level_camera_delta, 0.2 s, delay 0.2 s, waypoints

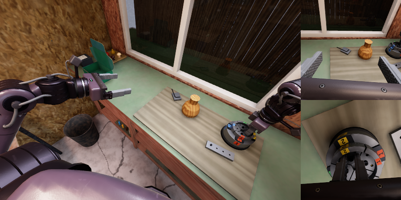R 487 532 274, 0 100 0, -83 0 -56, 13. L -118 294 360, 78 31 54, 58 -4 -81, 110. Base. Camera 631, 0 74 68, 100 0 0

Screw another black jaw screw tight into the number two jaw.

R500484500500418500503 L500500501500500500500 B500501500
